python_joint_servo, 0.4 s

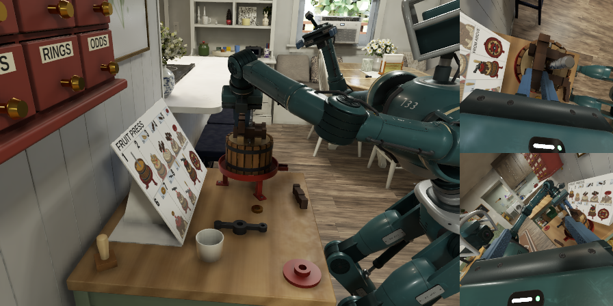R joints 38 64 27 104 -41 86 4, 325 -323 446, 30 95 -7, 86 -30 -41, 110. L joints 102 14 -83 60 -67 83 -40, 559 -13 231, 0 -46 -89, -100 -1 0, 19. Torso joints 270. Base. Camera 520 966 550, 7 -92 -40, -100 -8 2
right.servo_j([0.668, 1.111, 0.468, 1.822, -0.721, 1.497, 0.072])
right.gripper.move(0.110)
left.servo_j([1.778, 0.243, -1.448, 1.054, -1.166, 1.455, -0.700])
left.gripper.move(0.019)
torso.move(0.270)
base.move(0.000, 0.000, 0.000)

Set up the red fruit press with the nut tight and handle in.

left.servo_j([1.775, 0.245, -1.449, 1.059, -1.167, 1.451, -0.698])
left.gripper.move(0.034)
